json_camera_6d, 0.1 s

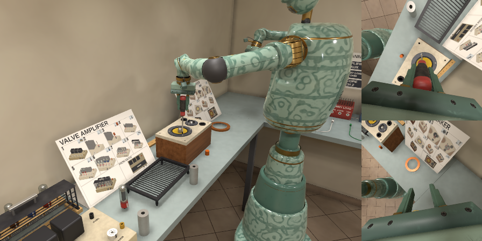R 446 -381 1742, -41 89 19, -39 -36 85, 40. L 11 -64 1251, -1 92 40, -98 -9 18, 29. Base. Camera 735, 0 -92 -40
{"right": {"position": [0.446, -0.381, 1.742], "rotation": [-0.824, -0.274, -0.496, -0.391, -0.357, 0.848], "gripper": 0.040}, "left": {"position": [0.011, -0.064, 1.251], "rotation": [-0.204, 0.391, -0.898, -0.979, -0.095, 0.181], "gripper": 0.029}, "base": [0.000, 0.000, 0.000]}

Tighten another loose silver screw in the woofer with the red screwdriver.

{"right": {"position": [0.446, -0.381, 1.742], "rotation": [-0.824, -0.274, -0.496, -0.391, -0.357, 0.848], "gripper": 0.040}, "left": {"position": [0.010, -0.064, 1.252], "rotation": [0.308, 0.383, -0.871, -0.951, 0.118, -0.285], "gripper": 0.000}, "base": [0.000, 0.000, 0.000]}
